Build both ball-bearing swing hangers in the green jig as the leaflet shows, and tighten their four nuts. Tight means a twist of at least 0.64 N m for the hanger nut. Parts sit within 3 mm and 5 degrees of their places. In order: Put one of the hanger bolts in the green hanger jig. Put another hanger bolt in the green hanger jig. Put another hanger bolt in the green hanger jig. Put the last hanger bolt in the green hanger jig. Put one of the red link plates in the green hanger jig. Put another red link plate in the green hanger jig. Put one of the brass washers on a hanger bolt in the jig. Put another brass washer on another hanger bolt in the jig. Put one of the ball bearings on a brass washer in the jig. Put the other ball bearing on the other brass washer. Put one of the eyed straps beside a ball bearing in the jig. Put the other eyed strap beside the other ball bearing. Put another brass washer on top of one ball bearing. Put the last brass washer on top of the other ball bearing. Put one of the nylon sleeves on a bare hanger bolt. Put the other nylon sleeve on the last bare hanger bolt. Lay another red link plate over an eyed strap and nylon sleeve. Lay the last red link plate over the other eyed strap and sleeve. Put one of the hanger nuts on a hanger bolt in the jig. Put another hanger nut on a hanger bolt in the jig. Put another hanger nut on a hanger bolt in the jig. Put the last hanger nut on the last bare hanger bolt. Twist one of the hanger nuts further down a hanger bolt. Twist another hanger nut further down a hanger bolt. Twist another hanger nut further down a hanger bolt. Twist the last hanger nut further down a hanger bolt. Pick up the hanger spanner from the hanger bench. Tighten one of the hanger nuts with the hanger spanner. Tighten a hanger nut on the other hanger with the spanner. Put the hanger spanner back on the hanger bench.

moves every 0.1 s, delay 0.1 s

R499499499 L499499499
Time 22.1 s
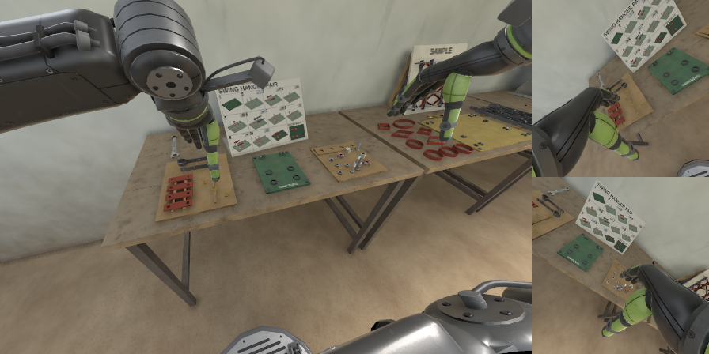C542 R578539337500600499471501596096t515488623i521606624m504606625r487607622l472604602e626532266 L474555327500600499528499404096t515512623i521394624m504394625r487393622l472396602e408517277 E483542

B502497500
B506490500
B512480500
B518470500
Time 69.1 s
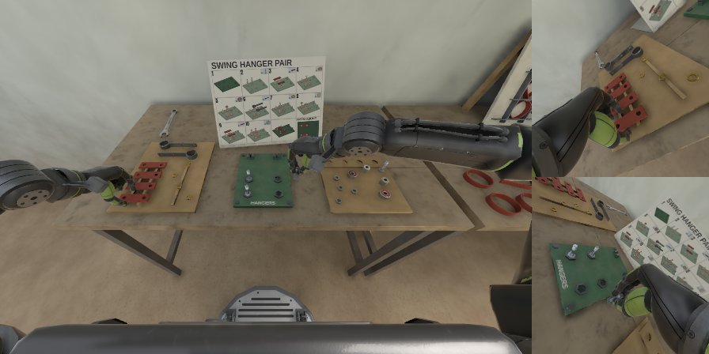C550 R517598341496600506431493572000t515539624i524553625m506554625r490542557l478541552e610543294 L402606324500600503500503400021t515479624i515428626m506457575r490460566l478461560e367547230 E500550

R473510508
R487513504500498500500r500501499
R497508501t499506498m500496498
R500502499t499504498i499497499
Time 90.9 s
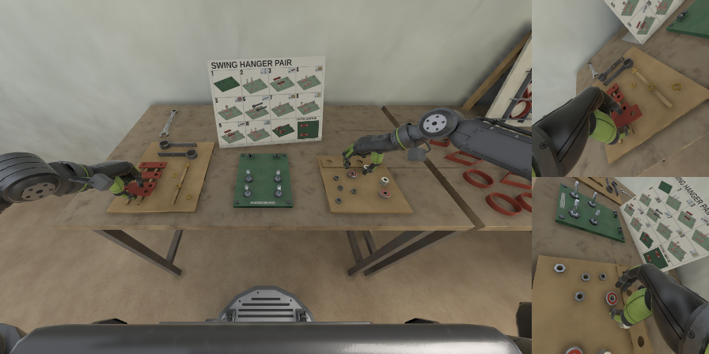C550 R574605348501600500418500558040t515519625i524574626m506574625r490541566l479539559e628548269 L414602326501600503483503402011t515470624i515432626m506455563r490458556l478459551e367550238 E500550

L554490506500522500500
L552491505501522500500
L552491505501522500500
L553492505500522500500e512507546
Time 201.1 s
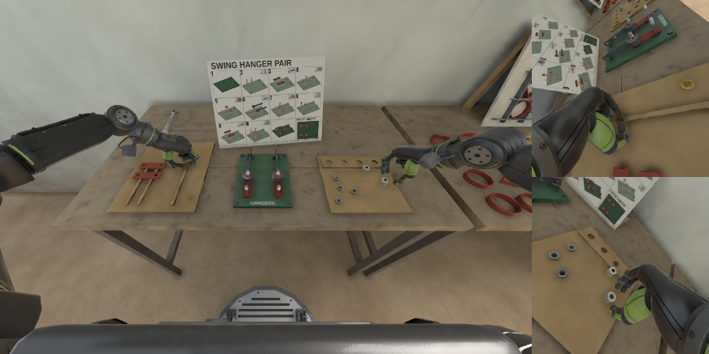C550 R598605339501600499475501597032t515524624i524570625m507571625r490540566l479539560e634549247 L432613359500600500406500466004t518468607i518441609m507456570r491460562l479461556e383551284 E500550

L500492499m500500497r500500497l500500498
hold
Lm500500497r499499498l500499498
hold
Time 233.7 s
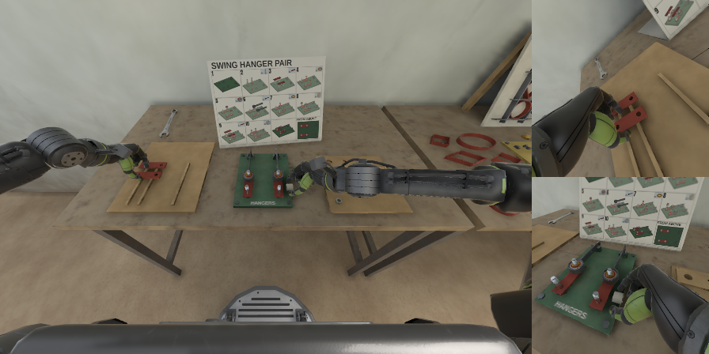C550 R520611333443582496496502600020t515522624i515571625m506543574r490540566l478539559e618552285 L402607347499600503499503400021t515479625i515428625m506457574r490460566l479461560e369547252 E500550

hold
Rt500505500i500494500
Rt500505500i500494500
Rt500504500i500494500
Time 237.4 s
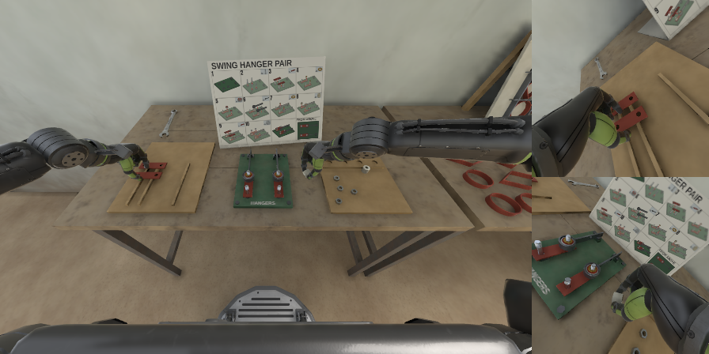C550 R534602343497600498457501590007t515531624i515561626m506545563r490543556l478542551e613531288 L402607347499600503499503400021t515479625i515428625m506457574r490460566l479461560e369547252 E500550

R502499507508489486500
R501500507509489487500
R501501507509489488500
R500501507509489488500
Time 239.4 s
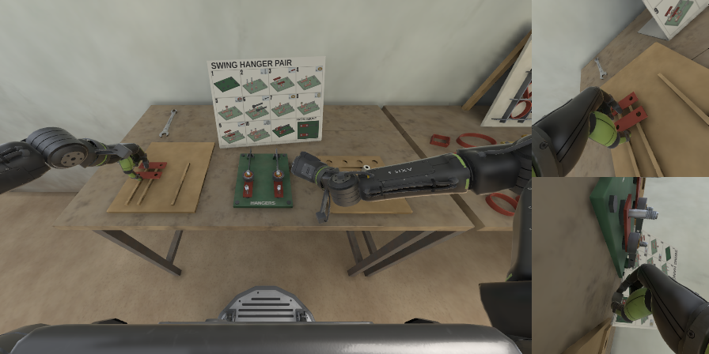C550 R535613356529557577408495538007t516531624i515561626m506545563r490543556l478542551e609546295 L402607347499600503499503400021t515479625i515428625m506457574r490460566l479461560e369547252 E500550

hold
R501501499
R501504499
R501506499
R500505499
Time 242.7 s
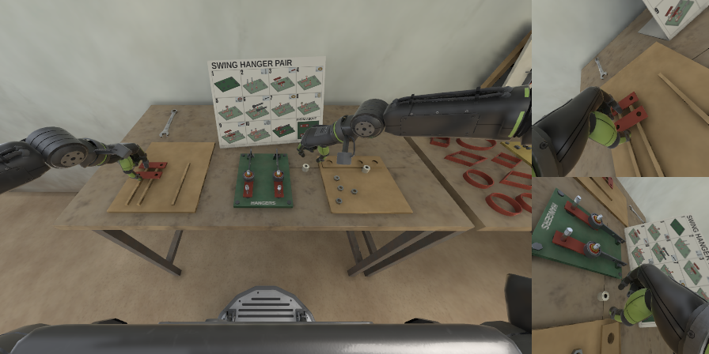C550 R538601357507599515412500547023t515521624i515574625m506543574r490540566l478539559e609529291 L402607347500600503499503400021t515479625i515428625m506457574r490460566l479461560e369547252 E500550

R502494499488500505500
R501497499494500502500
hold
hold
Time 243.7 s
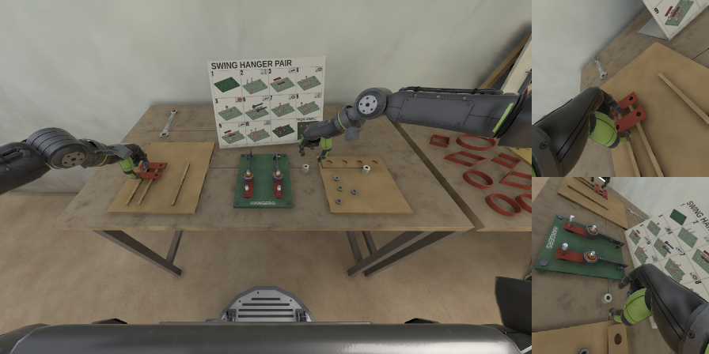C550 R538599356501600500412501547046t515507626i516589627m505548599r490540566l478539559e609532292 L402607347499600503499503400021t515479625i515428625m506457574r490460566l479461560e369547252 E500550

Ri506517497m499551526
Ri506508498m503537507
Rm503517500
hold
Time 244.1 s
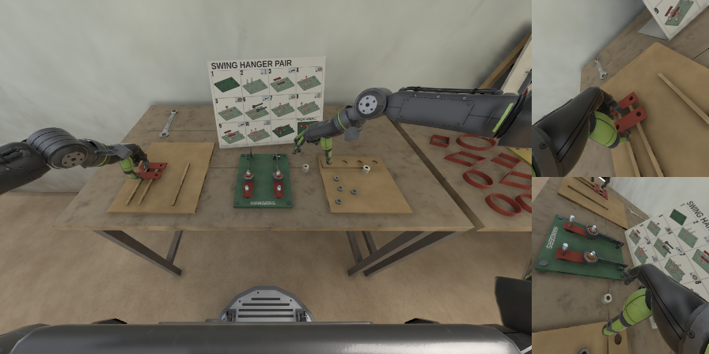C550 R538599356501600500412501547096t515489623i523605624m505601625r490540566l478539559e608532292 L402607347499600503499503400021t515479625i515428625m506457574r490460566l479461560e369547252 E500550

hold
Rm500501500
hold
Rt500508501i500494501m500495500
R500507501500501501500t500516501i500485501m500488500
R498516503500503501500m500488500
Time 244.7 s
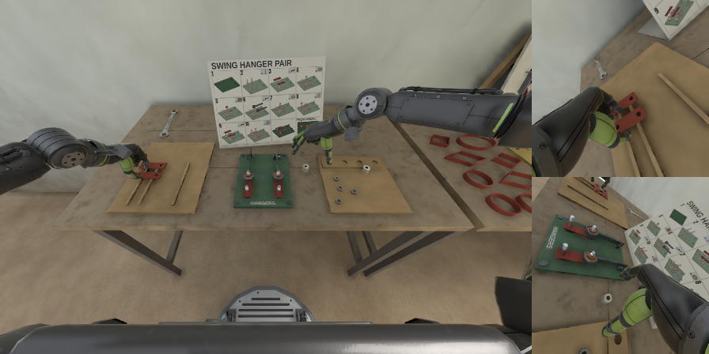C550 R538600356501600500412501547095t515492624i524602625m506603625r490540566l478539559e608533292 L402607347499600503499503400021t515479625i515428625m506457574r490460566l479461560e369547252 E500550

R499519502500503500500t500512500i500489500m500488500
R500516501t500513500i500489500m500488500
R501510499t500515500i500488500m500488500
R501503499t500514500i500489500m500488500
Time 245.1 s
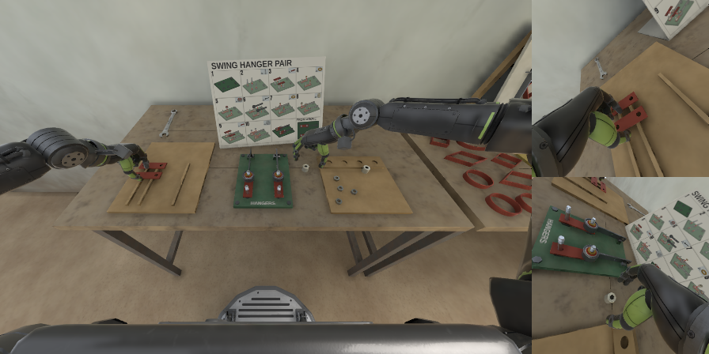C550 R537607357501600500413501550061t515510624i524585626m506587625r490540566l478539559e607536294 L402607347499600503499503400021t515479625i515428625m506457574r490460566l479461560e369547252 E500550

Rt500511500i500488500m500488500
Rt500502500i500495500m500489500
Rt500501500i500494500m500495500
Rt500499500i500498500m500499500
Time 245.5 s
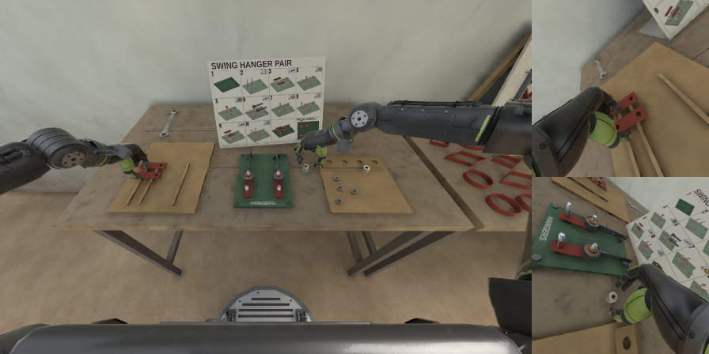C550 R537608357501600500413501550037t515521624i524573626m506573625r490540566l478539559e607536294 L402607347499600503499503400021t515479625i515428625m506457574r490460566l479461560e369547252 E500550

Rt501510498i499493499m500497499r500500499l501500499
Rt500503500i500499500m500498500r500500501l501500501
Rt501508499i499495499m500495499r500500499l501500500
R500500499t500497501i500502500m500500501r500500501l500500501
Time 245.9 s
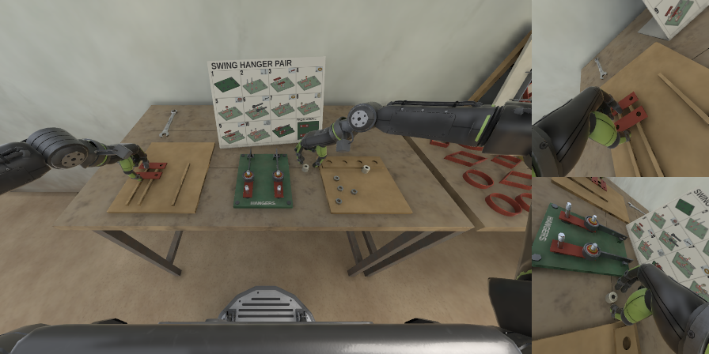C550 R537608357501600500413501550029t515526624i523569625m506570625r490540566l479539559e607536294 L402607347499600503499503400021t515479625i515428625m506457574r490460566l479461560e369547252 E500550

R498505498
R497511498
R498513498e496503504
R500511499
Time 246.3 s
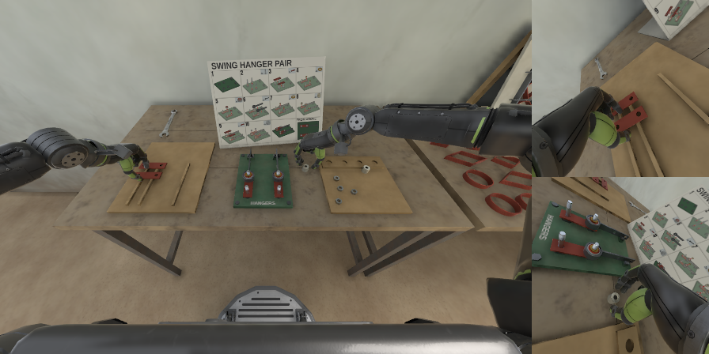C550 R536612357501600500413501550032t515524624i523570625m506571626r490540566l479539560e606537295 L402607347499600503499503400021t515479625i515428625m506457574r490460566l479461560e369547252 E500550

R501505499m500500499
R501501499
hold
Rt500505500i500496500m500495500
Rm500496500
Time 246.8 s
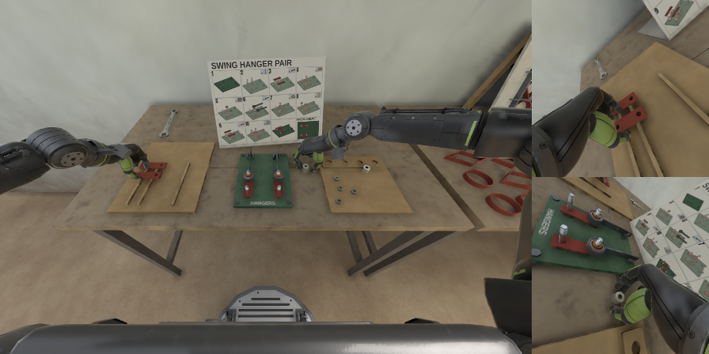C550 R536614357501600500413501550032t515523624i523570625m506570625r490540566l479539560e606537296 L402607347499600503499503400021t515479625i515428625m506457574r490460566l479461560e369547252 E500550

Rt500505500i500496500m500496500
Rt500505500i500496500m500496500
Rt500504500i500496500m500496500
Rt500504500i500496500m500496500
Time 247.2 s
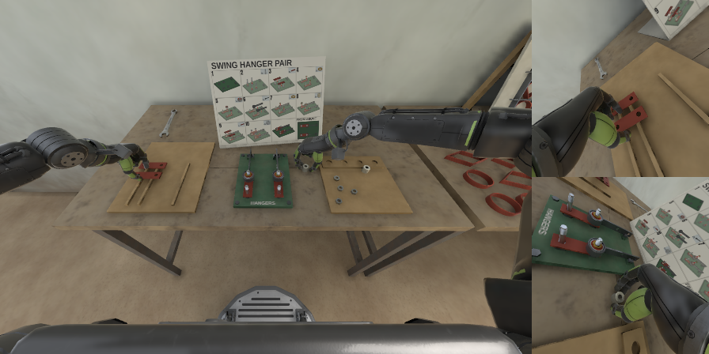C550 R536614357501600500413501550020t515530625i523565625m506565625r490540566l479539560e606537296 L402607347499600503499503400021t515479625i515428625m506457574r490460566l479461560e369547252 E500550

Rt500505500i500496500m500495500
Rt499500500i500496500m500501500
Ri500498500m500501500
Rt500506498m500498499r500500499
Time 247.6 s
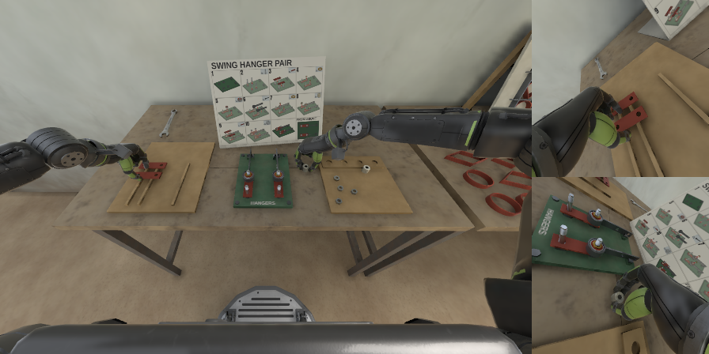C550 R536614357501600500413501550017t515530625i524561626m506564625r490540566l479539560e606537296 L402607347499600503499503400021t515479625i515428625m506457574r490460566l479461560e369547252 E500550

Rt501511497i499498499m500495498r500500497l500500497
Rt501509498i500499499m500496499l501500497
Rt501508498i499497499m500496499r500500497
Rm500495499r500500497l501501497
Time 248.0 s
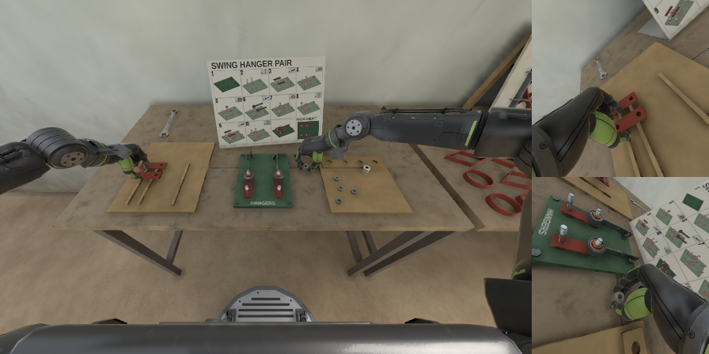C550 R536614357501600500413501550014t515533624i524562625m506563625r490540564l479539557e606537296 L402607347499600503499503400021t515479625i515428625m506457574r490460566l479461560e369547252 E500550

Ri499496499m500495498r500500497
R501497499r500500497
R501495499r500500497l500500498
R501491499
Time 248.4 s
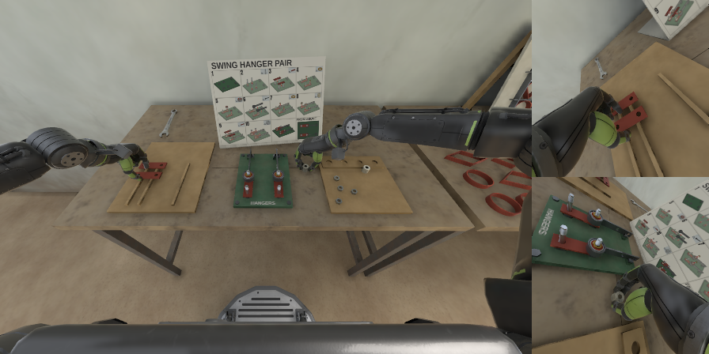C550 R536613357501600500414501550014t516533624i523562625m506563625r490540560l479540555e606537295 L402607347499600503499503400021t515479625i515428625m506457574r490460566l479461560e369547252 E500550

R501488499
R500491499r500501498l500501498
R500497499
hold
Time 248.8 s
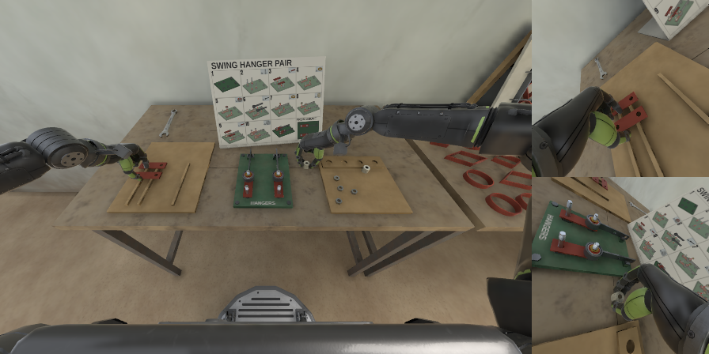C550 R536610357501600500414501550014t516533624i523561625m506563625r491540558l479541552e607536295 L402607347499600503499503400021t515479625i515428625m506457574r490460566l479461560e369547252 E500550

Rr499501499l500501499
R500496498
R495484496500498500500
R489472492500495500500r500502500
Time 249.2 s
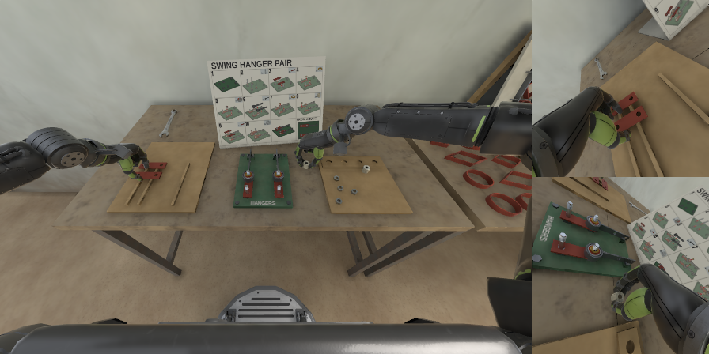C550 R535607356501600500413501549014t516533624i523561625m506563625r490541557l478542551e607535295 L402607347499600503499503400021t515479625i515428625m506457574r490460566l479461560e368547252 E500550

R478467486500491500500e493485501
R469472480500487500500e488485505
R463482476500484500500
R460491474500482500500
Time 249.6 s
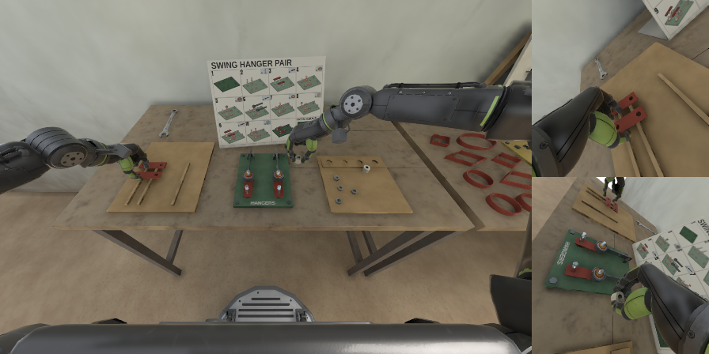C550 R522596349501600500405501532014t516533624i523561625m506563625r490543557l478542551e602530297 L402607347499600503499503400021t515479625i515428625m506457574r490460566l479461560e369547252 E500550

R459497474500482500500
R458498474500483501500e476499515
R459498473499483501500
R459497473500482501500
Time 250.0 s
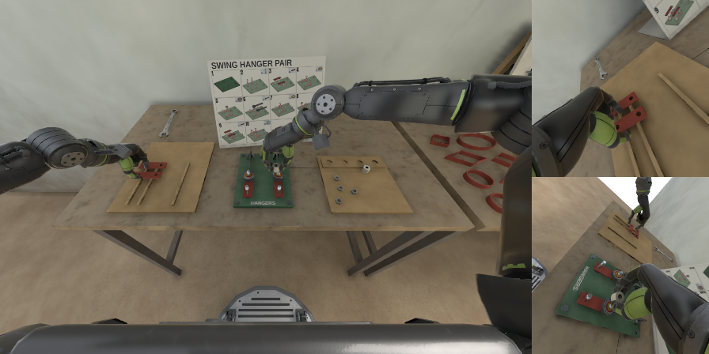C550 R504595337501600500400501506014t516533624i523561625m506563625r490543557l478542551e592530303 L402607347499600503499503400021t515479625i515428625m506457574r490460566l479461560e369547252 E500550

R461497475500483501500
R465499477500485500500
R477505485500490500500e479504509
R489511492500495501500e489504505
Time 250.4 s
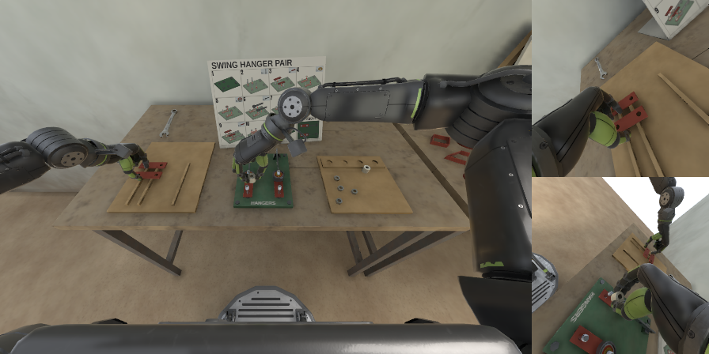C550 R489595328500600500401500484014t516533624i523561625m506563625r490543557l478542551e582532308 L402607347499600503499503400021t515479625i515428625m506457574r490460566l479461560e369547252 E500550

R497507497e495505503
hold
R501499499
hold
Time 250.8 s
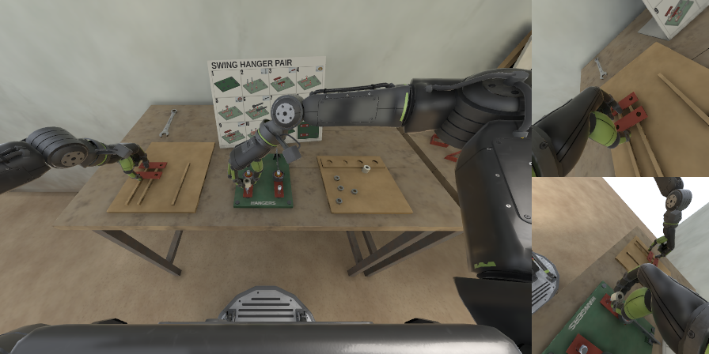C550 R488598328499600500402499483014t516533624i523561625m506563625r490543557l478542551e581533309 L402606347499600503499503400021t515479625i515428625m506457574r490460566l479461560e369547252 E500550

hold
R501501500
R500502500t499507498
R500502500
R500502500
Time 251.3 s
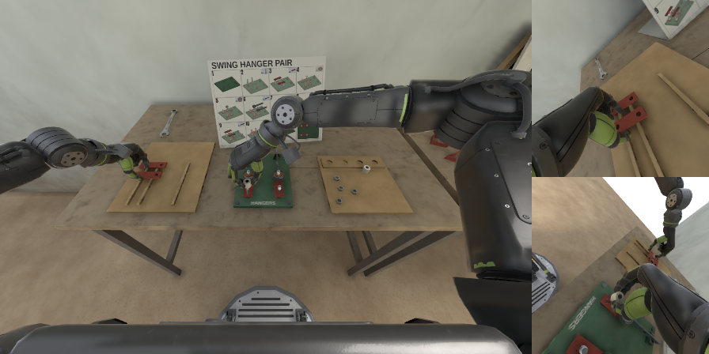C550 R487598328499600500401499483014t516533624i523561625m506563625r490543557l478542551e580533309 L402607347499600503499503400021t515479625i515428625m506457574r490460566l479461560e369547252 E500550

R500502500
R500502499
R501501499
R502501499
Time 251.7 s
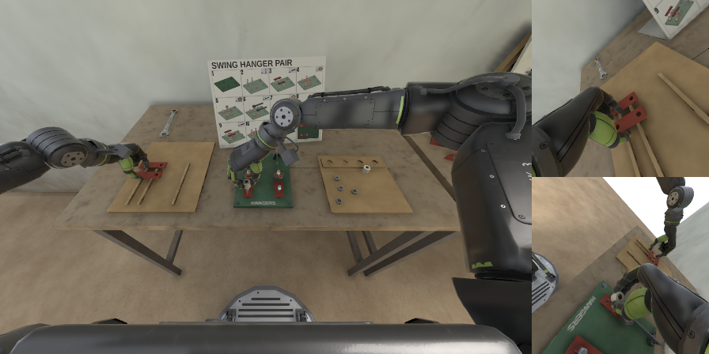C550 R487600328499600500401499483014t515533624i523561625m506563625r490543557l478542551e580534310 L402607347499600503499503400021t515479625i515428625m506457574r490460566l479461560e369547252 E500550

hold
hold
R501500499
R501505499
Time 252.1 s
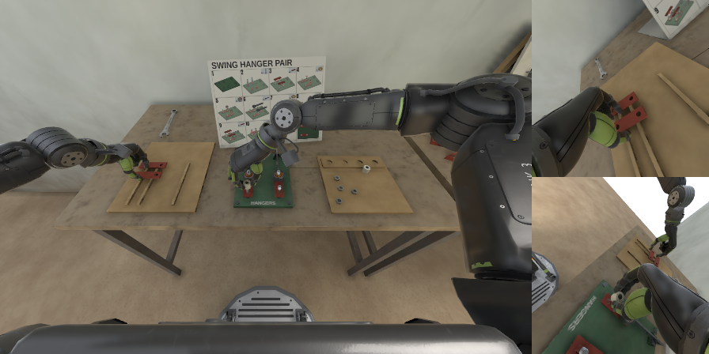C550 R487601328499600500401499483014t515533624i523561625m506563625r490543557l478542551e580535310 L402607347499600503499503400021t515479625i515428625m506457574r490460566l479461560e369547252 E500550

R501510499
R501512499
R501512499
R501510499
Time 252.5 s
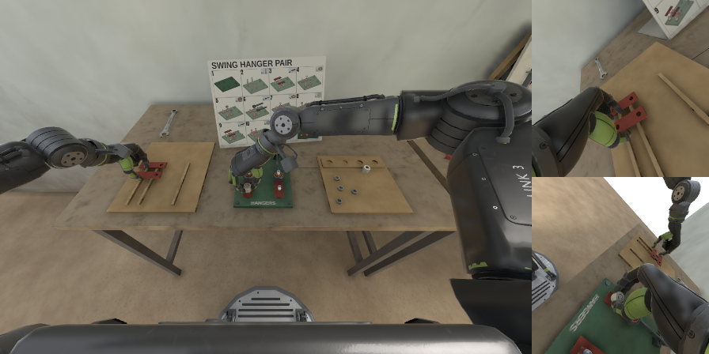C550 R487606328499600500401499483014t515533624i523561625m506563625r490543557l478542551e580538310 L402607347499600503499503400021t515479625i515428625m506457574r490460566l479461560e369547252 E500550

R501508499e497500501
R501504499e496499501
hold
hold
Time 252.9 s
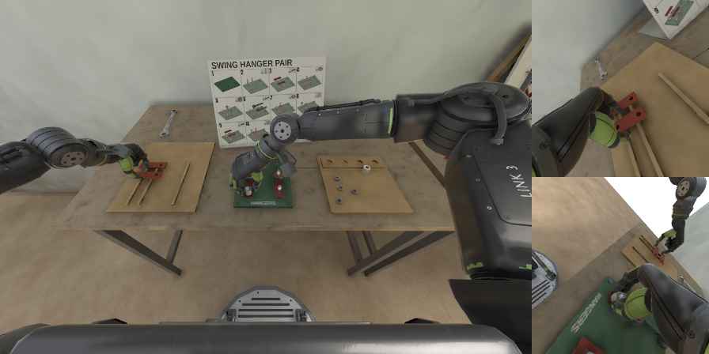C550 R487608328499600500401499483014t515533624i523561625m506563625r490543557l478542551e579538311 L402606347499600503499503400021t515479625i515428625m506457574r490460566l479461560e369547252 E500550

hold
Rt500504499i500498499m500498499
Rt500499500i500499500m500499500
Rt500498500i500502500m500502500
Rt500496500i500505500m500504500
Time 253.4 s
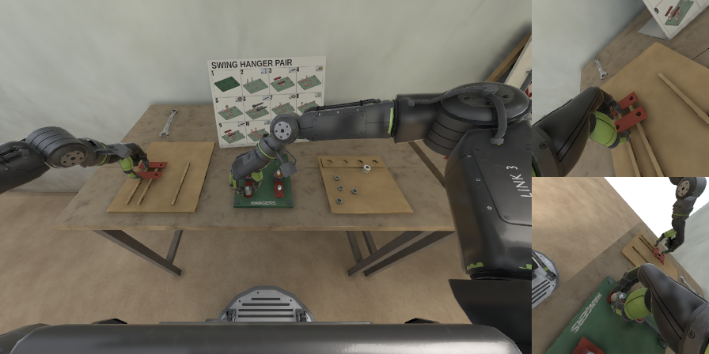C550 R487608328499600500401499483016t515531625i524562625m506563625r490543557l478542551e579538310 L402606347499600503499503400021t515479625i515428625m506457574r490460566l479461560e369547252 E500550

Rt500493500i500507500m500507500r500499502l500499501
Rt500494500i500507500m500506500r500498503l500500503
Ri500503500m500502500r500497504l500499504
Rt500499500i500501500r500497504l500499503
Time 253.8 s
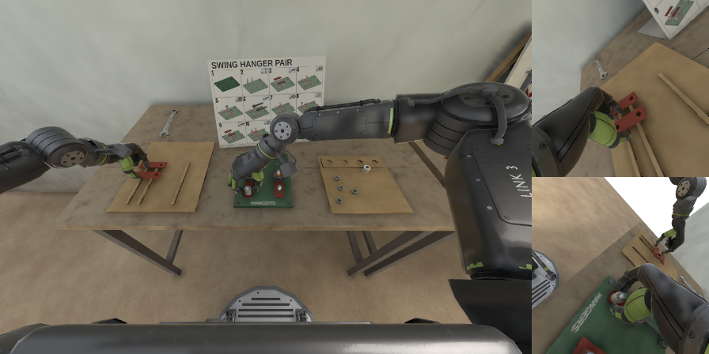C550 R487608328499600500401500483030t515525624i523569625m506570625r490541560l478541554e579538310 L402606347499600503499503400021t515479625i515428625m506457574r490460566l479461560e369547252 E500550

R501492499r500498504l501498505
R501480499r500500502
R503472500t500499500i500501500m500502500r500500502l501499503
R508471501r500500502l500500502
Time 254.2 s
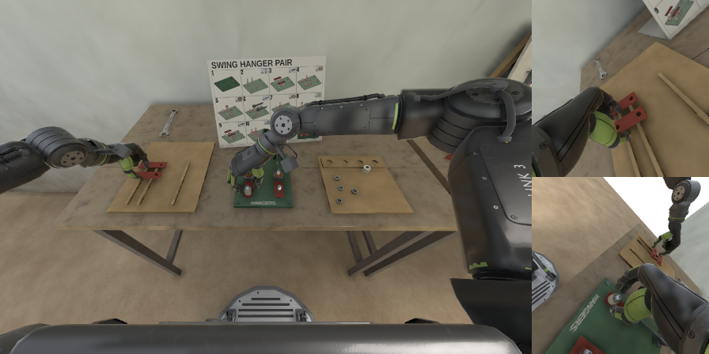C550 R488601328499600500401499483029t515525625i523569625m506569625r490539563l479539558e580535309 L402606347499600503499503400021t515479625i515428625m506457574r490460566l479461560e369547252 E500550

R521478504r500500502e515491493
R537487508i500501500l500500501e526497489
R548494511r500501501e533504486
R551496512
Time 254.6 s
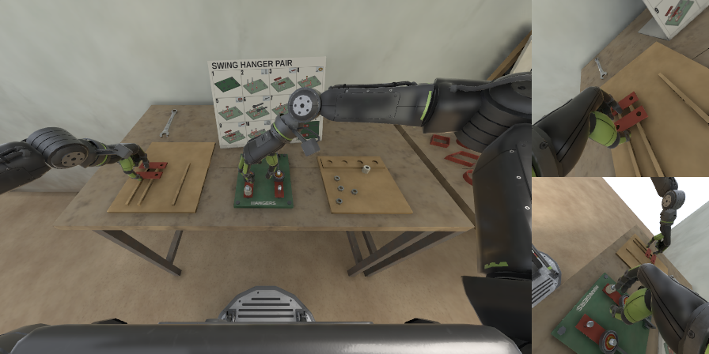C550 R504594333499600500401499483032t515524624i524570625m506571625r490540565l479539560e592533305 L402607347499600503499503400021t515479625i515428625m506457574r490460566l479461560e369547252 E500550

R550497512500500499500
R549498512
R549499512e524505484
R550500512e522505484
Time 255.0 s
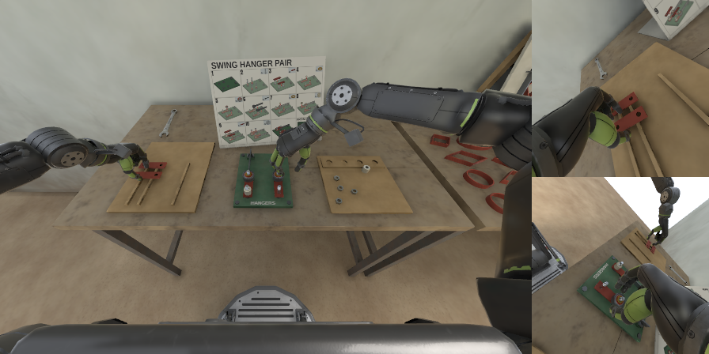C550 R526594338500600501401500483032t515524624i524570625m506571625r490540566l479539560e604537297 L402607347500600503499503400021t515479625i515428625m506457574r490460566l479461560e369547252 E500550

R551500512e520505484
R551502512e517507486
R550502512e514507488
R549503512e512506489
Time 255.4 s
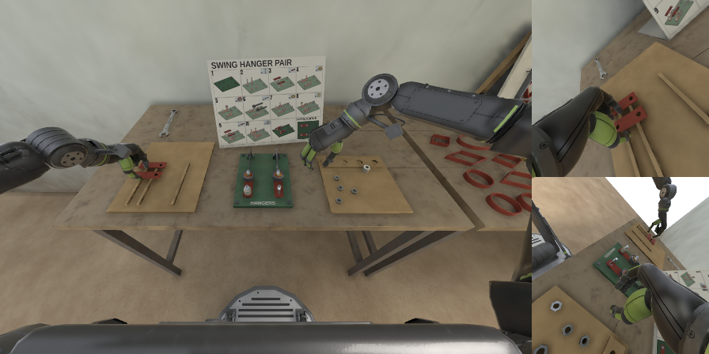C550 R547595344500600501401500483032t515524624i524570625m506571625r490540566l479539560e612540290 L402606347499600503499503400021t515479625i515428625m506457574r490460566l479461560e368547252 E500550

R549504512e509506492
R550505512e507507494
R549506512e505506495
R549507512e502506499
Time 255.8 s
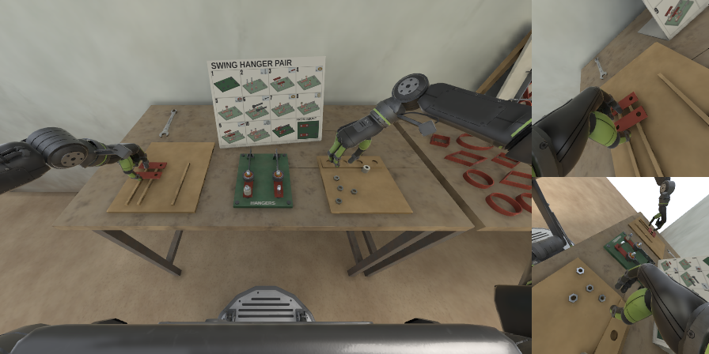C550 R566598349499600501401500483032t515524624i524570625m506571625r490540566l479539560e616543287 L402607347499600503499503400021t515479625i515428625m506457574r490460566l479461560e368547252 E500550

R548507512e499506503
R546507511e497506504
R536509509e495506507 L500499499
R521513505
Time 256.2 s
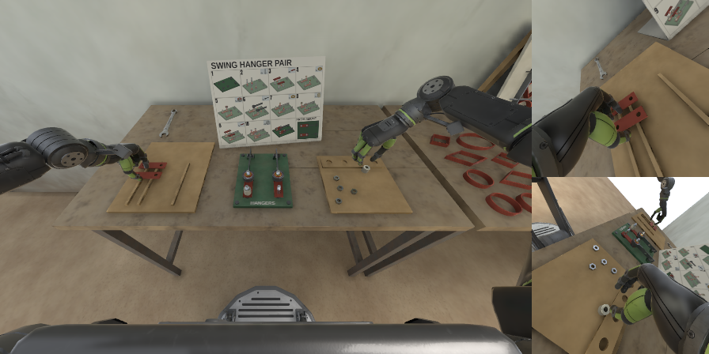C550 R585601354499600501401499483032t515524624i524570625m506571625r490540566l479539560e615546288 L401607347499600503499503400021t515479625i515428625m506457574r490460566l479461560e368547252 E500550

R509512502
R503506500
hold
hold
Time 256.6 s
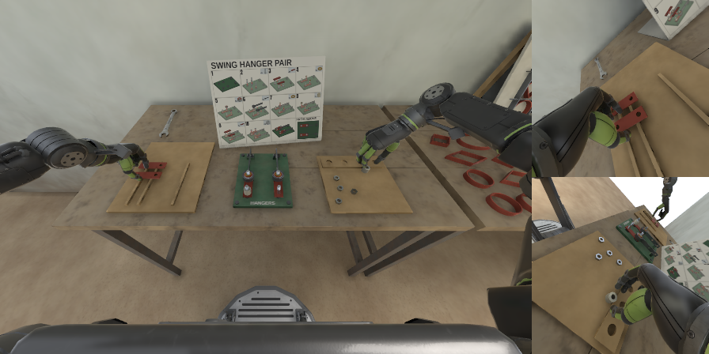C550 R588605355500600501401500483032t515524624i524570625m506571625r490540566l479539560e614547289 L401606347499600503499503400021t515479625i515428625m506457574r490460566l479461560e368547252 E500550

hold
hold
R500505497
R499511495
R500513496
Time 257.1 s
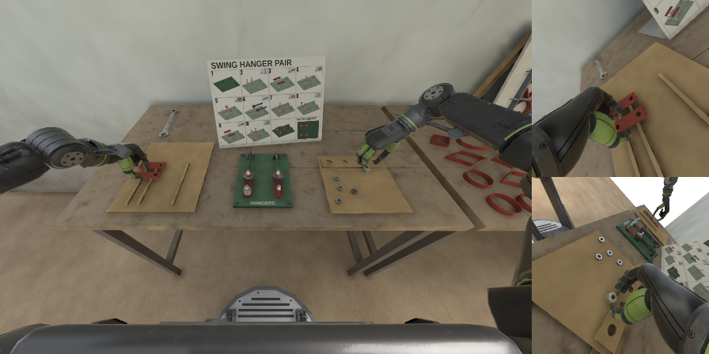C550 R587607354500600501401500483032t515524624i524570625m506571625r490540566l479539560e615548288 L401607347499600503499503400021t515479625i515428625m506457574r490460566l479461560e368547252 E500550

R500511497
R500507499
hold
R500499499
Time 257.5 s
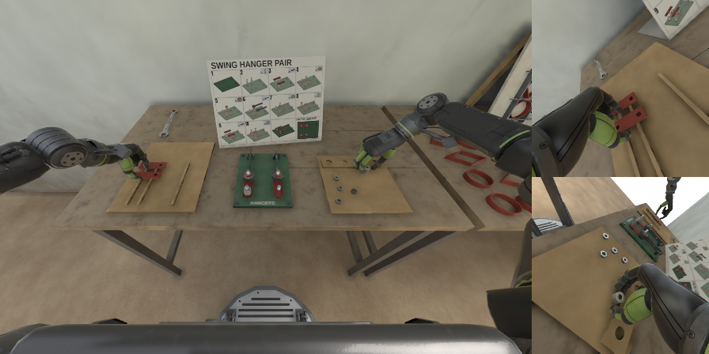C550 R587611354500600501401500483032t515524624i524570625m506571625r490540566l479539560e615550288 L401607347499600503499503400021t515479625i515428625m506457574r490460566l479461560e368547252 E500550

Rt500505500i500496500m500495500
hold
Rt500505500i500496500m500495500
Rt500505500i500495500m500495500
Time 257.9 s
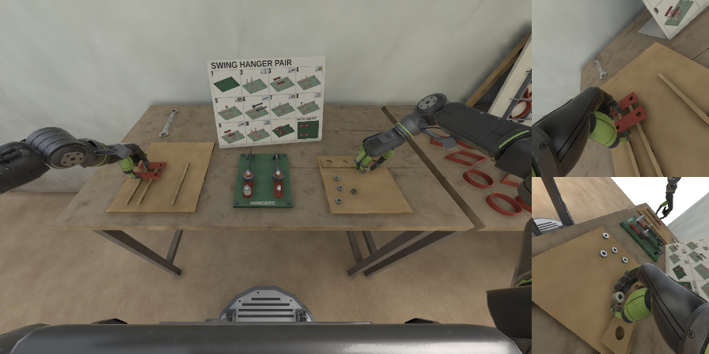C550 R587611353500600501401500483022t515529624i524566625m506566625r490540566l479539560e615550288 L401607347499600503499503400021t515479625i515428625m506457574r490460566l479461560e368547252 E500550

Rt500504500m500495500
Rt500504500i500495500m500495500
Rt500500499i500495500m501500500
Ri500495500
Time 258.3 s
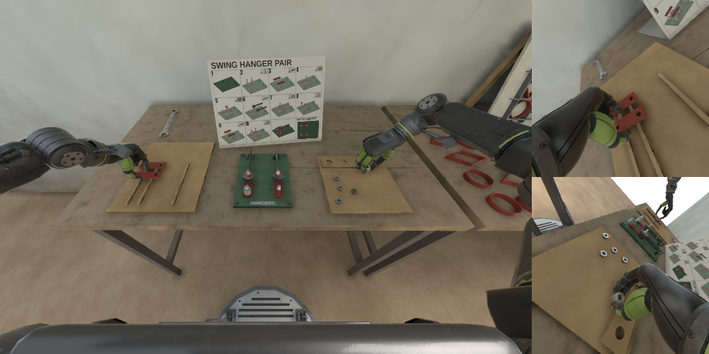C550 R587611353500600501401500483016t515531625i524561625m506563626r490540566l479539560e615550288 L401607347499600503499503400021t515479625i515428625m506457574r490460566l479461560e368547252 E500550

Ri500495500
Ri500499500m500499500
Rt501505499i500499499m499497499l500500499
Rt501506499r500500497l500500497
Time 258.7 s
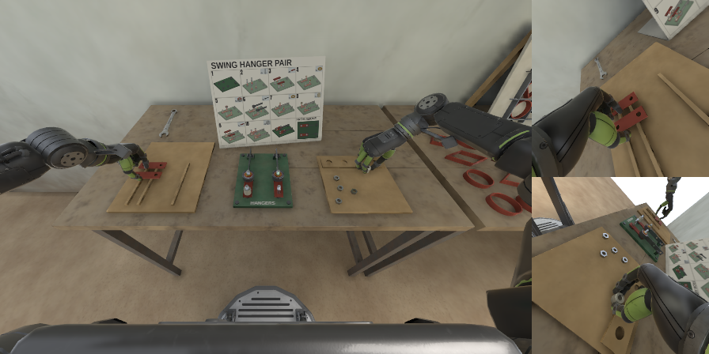C550 R587611353500600501401500483016t515530624i524559626m507563626r490540566l479539560e615550288 L401607347499600503499503400021t515479625i515428625m506457574r490460566l479461560e368547252 E500550

Rl501500497
Rt500505499i499498499m500497499r500500497
Rt500506499i499497499m500496499r500500497l501501498
R500498499i499496499l500500498
